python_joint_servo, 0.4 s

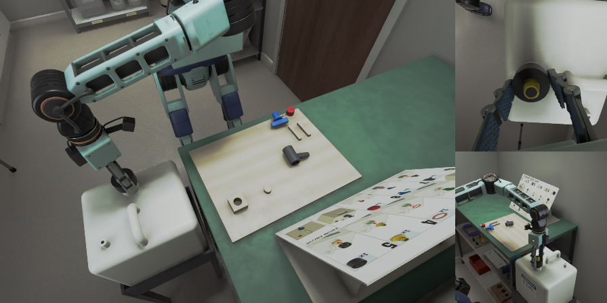R joints -4 77 -81 92 -103 -81 164, 441 -350 55, 0 0 -100, 94 34 0, 59. Torso joints 358. Base. Camera 842 -203 597, -54 21 -81, 40 92 -3
arm.servo_j([-0.073, 1.348, -1.406, 1.607, -1.795, -1.405, 2.865])
arm.gripper.move(0.059)
torso.move(0.358)
base.move(0.000, 0.000, 0.000)

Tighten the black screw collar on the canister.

arm.servo_j([-0.073, 1.350, -1.404, 1.610, -1.793, -1.403, 2.865])
arm.gripper.move(0.074)
